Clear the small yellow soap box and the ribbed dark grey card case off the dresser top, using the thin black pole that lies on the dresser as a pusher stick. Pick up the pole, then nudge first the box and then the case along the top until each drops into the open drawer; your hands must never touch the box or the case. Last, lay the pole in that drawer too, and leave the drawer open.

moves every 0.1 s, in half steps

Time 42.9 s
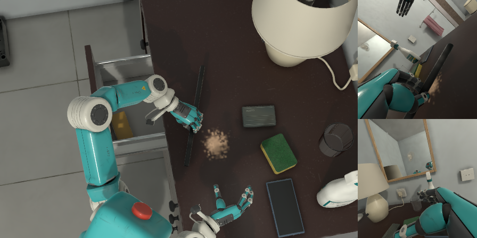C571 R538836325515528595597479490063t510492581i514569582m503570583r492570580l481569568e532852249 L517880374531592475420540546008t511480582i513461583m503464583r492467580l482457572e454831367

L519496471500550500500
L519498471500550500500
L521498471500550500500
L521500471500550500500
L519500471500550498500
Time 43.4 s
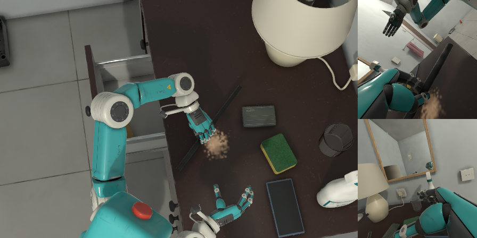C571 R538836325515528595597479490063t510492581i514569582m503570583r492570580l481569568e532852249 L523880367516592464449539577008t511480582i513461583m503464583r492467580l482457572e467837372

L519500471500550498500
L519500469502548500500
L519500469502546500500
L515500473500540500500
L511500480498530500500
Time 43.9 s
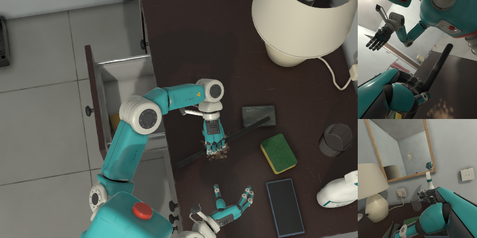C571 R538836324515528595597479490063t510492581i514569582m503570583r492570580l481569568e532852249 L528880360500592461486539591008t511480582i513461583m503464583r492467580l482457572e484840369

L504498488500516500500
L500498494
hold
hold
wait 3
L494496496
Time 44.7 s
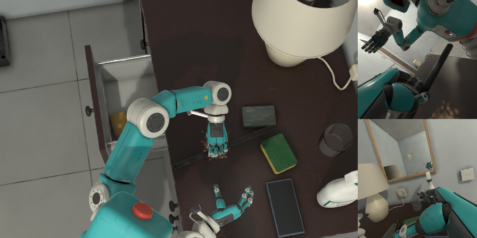C571 R538836324515528595597479490063t510492581i514569582m503570583r492570580l481569568e532852249 L529880359497592461492539592008t511480582i513461583m503464583r492467580l482457572e487840368

hold
hold
hold
L498512498498500502500
L498524496498500504500
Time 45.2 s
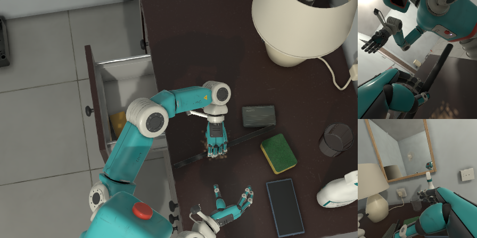C571 R537836324515528595597479490063t510492581i514569582m503570583r492570580l481569568e532852249 L528881359496592460492540592008t511480582i513461583m503464583r492467580l482457572e487841368

L498534496498502504500
L498538496498502504500
L500534496
L502526496500498500500
L512514498500494500500
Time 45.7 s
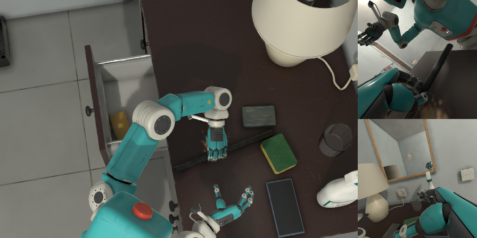C571 R538836325515528595597479490063t510492581i514569582m503570583r492570580l481569568e532852249 L529890359493591459491541591008t511480582i513461583m503464583r492467580l482457572e490845368

L520504497500490500500
L528500497500488498500
L534498497498486498500
L534498497498484498500
L532498499498482498500
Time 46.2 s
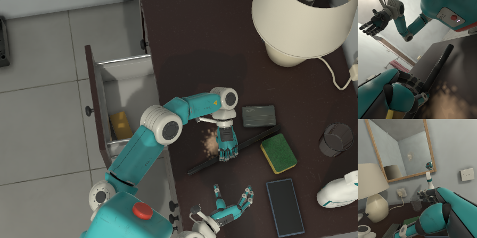C571 R538836324515528595597479490063t510492581i514569582m503570583r492570580l481569568e532852249 L538891359499590457481542589008t511480582i513461583m503464583r492467580l482457572e495849366

L530498501498478498500
L524498503498474498500
L514498507498468498500
L502498512498464498500
L487498519500462500500
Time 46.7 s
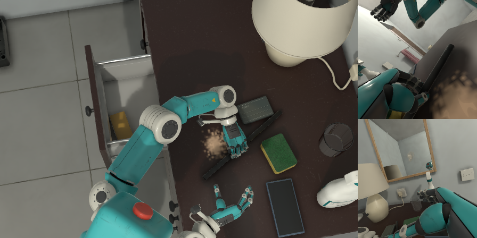C571 R538836325515528595597479490063t510492581i514569582m503570583r492570580l481569568e532851249 L544891361511589456460544580008t511480582i513461583m503464583r492467580l482457572e493849368

L473496521502462500500
L461496522502464502500
L453496522502464502500
L449498522502468502500
L447498520502470504500
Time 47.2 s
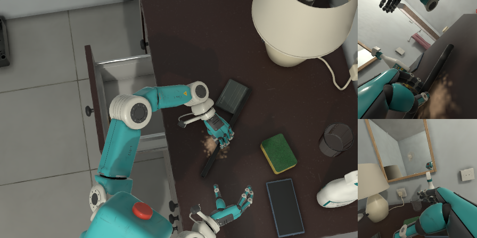C571 R537836325515528595597479490063t510492581i514569582m503570583r492570580l481569568e532852249 L536891367523590463437543565008t511480582i513461583m503464583r492467580l482457572e474844374

L447496518502472504500e442486500
L447496516502474502500
L447496516500476502500
L445498514500478502500
L447500514500478500500
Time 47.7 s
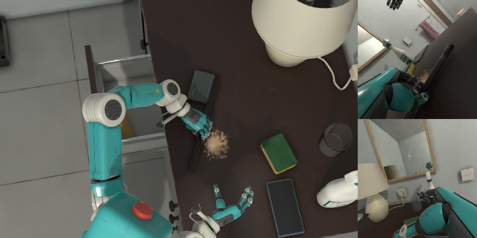C571 R538836324515528595597479490063t510492581i514569582m503570583r492570580l481569568e532852249 L523891373529591470422541548008t511480582i513461583m503464583r492467580l482457572e459839372

L450498512500480500500
L454498512500482500500
L458498510500484500500
L458500508500484502500
L458500508502484502500
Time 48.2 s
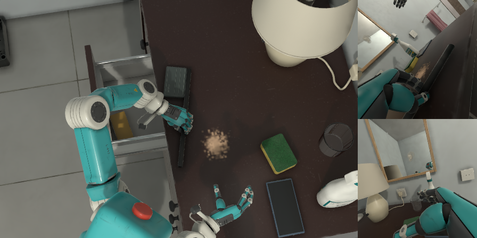C571 R538836325515528595597479490063t510492581i514569582m503570583r492570580l481569568e532852249 L510891377534591475415541532008t511480582i513461583m503464583r492467580l482457572e451835368

L458498510502484500500
L458498510500486500500
L458498508500486500500
L460498506500486500500
L466498505500488500500
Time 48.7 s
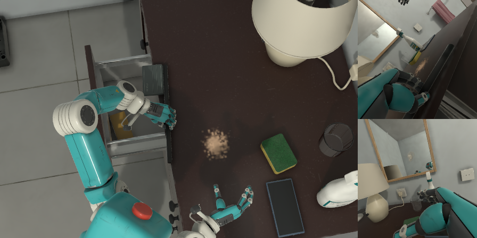C571 R538836325515528595597479490063t510492581i514569582m503570583r492570580l481569568e532852249 L499891380537591481411541520008t511480582i513461583m503464583r492467580l482457572e444832364

L474500503500490500500
L486498501
hold
hold
hold
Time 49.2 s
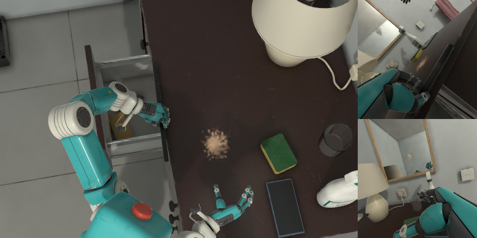C571 R538836325515528595597479490063t510492581i514569582m503570583r492570580l481569568e532852249 L496891381538591482410541516008t511480582i513461583m503464583r492467580l482457572e443831363

hold
L500500498
L500500500
hold
hold
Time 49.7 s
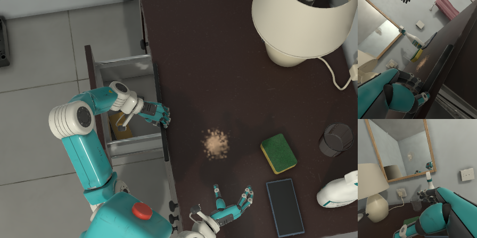C571 R538836325515528595597479490063t510492581i514569582m503570583r492570580l481569568e532852249 L496891381538591482410541516008t511480582i513461583m503464583r492467580l482457572e443832363

hold
L484502501496498508500
L470508503493496514500
L456516506489494522500
L446524510485492529500
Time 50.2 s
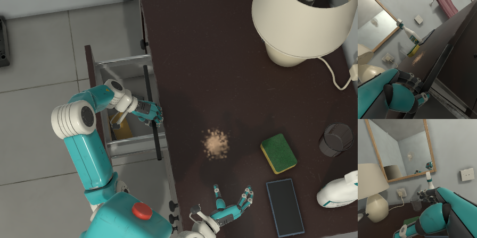C571 R537836324515528595597479490063t510492581i514569582m503570583r492570580l481569568e532852249 L489894382527594478405530511008t511480582i513461583m503464583r492467580l482457572e444830363

L445530514481492531500
L451534516477492531500
L459538518475492531500
L467540519473494529500
L475542523471492527500
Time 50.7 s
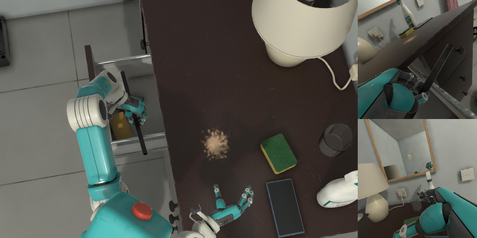C571 R538836325515528595597479490063t510492581i514569582m503570583r492570580l481569568e532852249 L477904387503590457400504500008t511480582i513461583m503464583r492467580l482457572e451835369

L483544525471490523500
L493546530471486519500
L503544534471482515500
L513542537474476511500
L524536539480470505500
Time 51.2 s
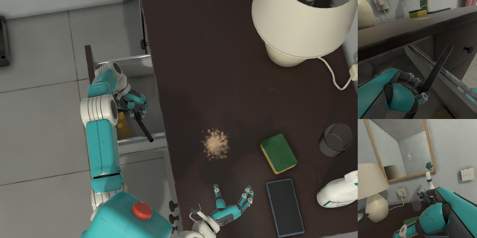C571 R538836325515528595597479490063t510492581i514569582m503570583r492570580l481569568e532852249 L478916396500576435402487485008t511480582i513461583m503464583r492467580l482457572e456855376

L528530539488466500500
L531524537494462500500
L533520531504462500500
L533520525512464502500
L531522521520466505500
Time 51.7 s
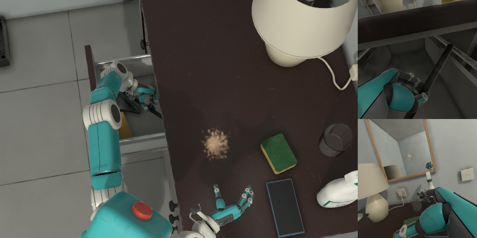C571 R538836324515528595597479490063t510492581i514569582m503570583r492570580l481569568e532852249 L488923405521577439412487454008t511480582i513461583m503464583r492467580l482457572e457866377

L529526517524468507500
L524532511528474511500
L520536505531478515500
L518540503531484517500
L514544501531488517500
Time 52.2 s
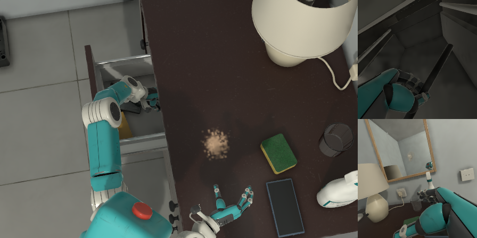C571 R538836324515528595597479490063t510492581i514569582m503570583r492570580l481569568e532852249 L494933409521592466425493434008t511480582i513461583m503464583r492467580l482457572e457862377

L510544500529490517500
L506540498525494517500
L504536496521496513500
L502532494516498509500
L498526494510500508500
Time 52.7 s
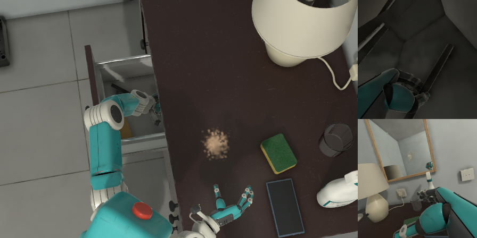C571 R538836325515528595597479490063t510492581i514569582m503570583r492570580l481569568e532852249 L496943410511598484429497430008t511480582i513461583m503464583r492467580l482457572e458868377

L496516494506500506500
L498506494
L496500494502500500500
L496500496
hold
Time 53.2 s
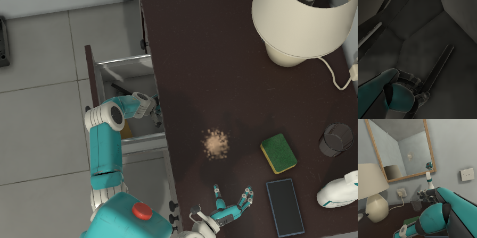C571 R538836324515528595597479490063t510492581i514569582m503570583r492570580l481569568e532852249 L496945410509599487429497430008t512480582i513461583m503464583r492467580l482457572e458870376

hold
Lt499485495i500507498m500506497r500502499
Lt500495499i500502499m500502499r500501500
Lt500501500i500499500m500499500r500499500l500499500
Lt500503500i500497500m500497500r500496500l500496500
Lt500504500i500495500m500495500r500496500l500494500
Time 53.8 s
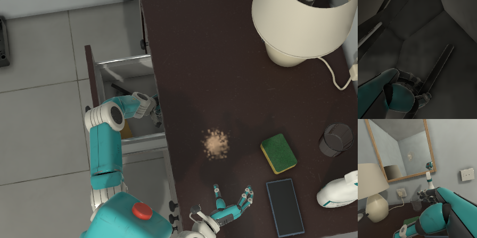C571 R538836325515528595597479490063t510492581i514569582m503570583r492570580l481569568e532852249 L496946410509599487429497430011t512482582i514459583m504463583r492466580l482456572e458870376

Lt499507500i500492500m500488500r500489500
Lt498504500i500494500m500491500l500497500
Lt498501500m499494500r500492500
Lt499499500r500494500
hold
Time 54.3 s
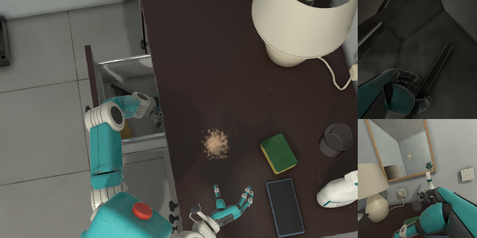C571 R538836325515528595597479490063t510492581i514569582m503570583r492570580l481569568e532852249 L496946410509599487429497430025t510487582i514452583m503452583r492454580l482451572e458870376

hold
hold
L496494494
L494486494
L490474494
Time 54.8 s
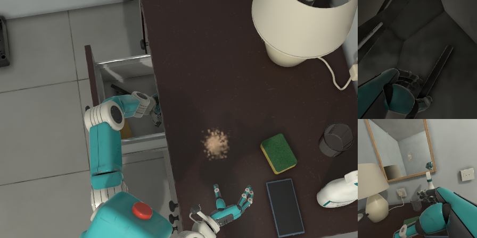C571 R538836325515528595597479490063t510492581i514569582m503570583r492570580l481569568e532852249 L496944410508599487429497430024t510486582i514452583m503452583r492452580l482451572e458869376

L482460491498500498500
L474446489498502498500
L461436488498504498500
L453430488500504498500e494424492
L447426488500504496500
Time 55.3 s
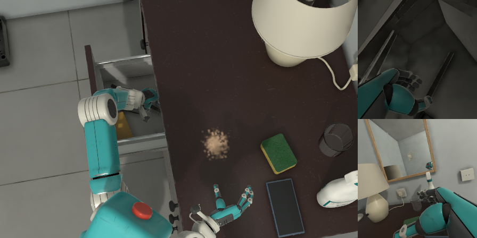C571 R537836325515528595597479490063t510492581i514569582m503570583r492570580l481569568e532852249 L487928408510598486427497432024t510486582i514452583m503452583r492452580l482451572e455853376

L447422488502506494500
L449418488504508492500
L454416490506508488500
L462414492509508486500
L470410493513508483500
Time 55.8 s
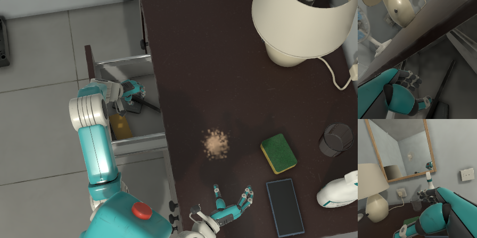C571 R537836325515528595597479490063t510492581i514569582m503570583r492570580l481569568e532852249 L476906406519598491423509437024t510486582i514452583m503452583r492452580l482451572e452835369

L476408495517508481500
L482412497517508479500
L488428496515508481500
L492446498511506486500
L496470498508502492500
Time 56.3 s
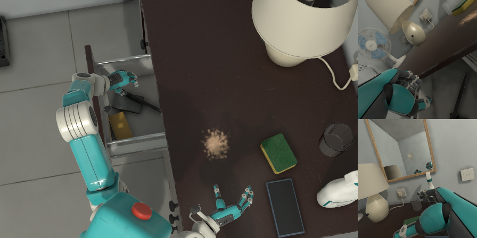C571 R537836324515528595597479490063t510492581i514569582m503570583r492570580l481569568e532852249 L473887406534594502422529444024t510486582i514452583m503452583r492452580l482451572e447825360

hold
hold
hold
hold
L498498498
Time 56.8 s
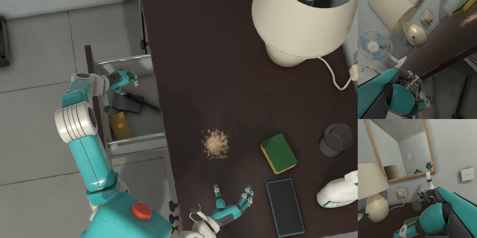C571 R538836325515528595597479490063t510492581i514569582m503570583r492570580l481569568e532852249 L473887406534594502422530445024t510486582i514452583m503452583r492452580l482451572e447825359

hold
hold
hold
hold
hold
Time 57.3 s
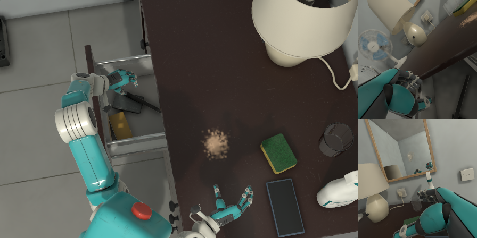C571 R538836325515528595597479490063t510492581i514569582m503570583r492570580l481569568e532852249 L473887406534594502422530445024t510486582i514452583m503452583r492452580l482451572e447825359

done
